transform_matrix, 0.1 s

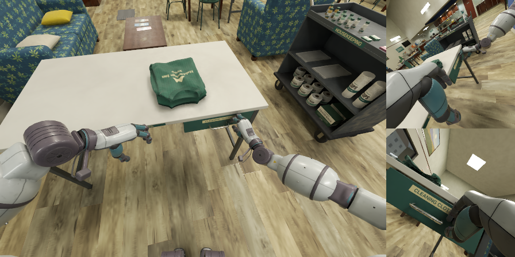R 717 -236 716, 73 23 -65, 62 18 76, 16, tips 21 40 153, 30 76 154, 6 76 155. L 459 211 910, 10 -10 -99, -72 67 -15, 78, tips 21 -9 153, 30 -107 154, 6 -107 154. Base. Head 0 55. Camera 190 0 1425, 57 0 -82, 0 -100 0
right matrix: -0.290 0.620 0.729 0.717 0.957 0.183 0.225 -0.236 0.006 0.763 -0.646 0.716; gripper: 0.016; thumb: 0.021 0.040 0.153; index: 0.030 0.076 0.154; middle: 0.006 0.076 0.155
left matrix: -0.681 -0.725 0.103 0.459 -0.732 0.673 -0.104 0.211 0.006 -0.146 -0.989 0.910; gripper: 0.078; thumb: 0.021 -0.009 0.153; index: 0.030 -0.107 0.154; middle: 0.006 -0.107 0.154
base: 0.000 0.000 0.000
head: -0.001 0.961

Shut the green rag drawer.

right matrix: -0.290 0.625 0.724 0.722 0.957 0.183 0.226 -0.237 0.008 0.759 -0.651 0.716; gripper: 0.019; middle: 0.005 0.082 0.157
left matrix: -0.681 -0.725 0.102 0.460 -0.732 0.673 -0.104 0.211 0.007 -0.145 -0.989 0.910; middle: 0.006 -0.106 0.154
head: -0.001 0.959
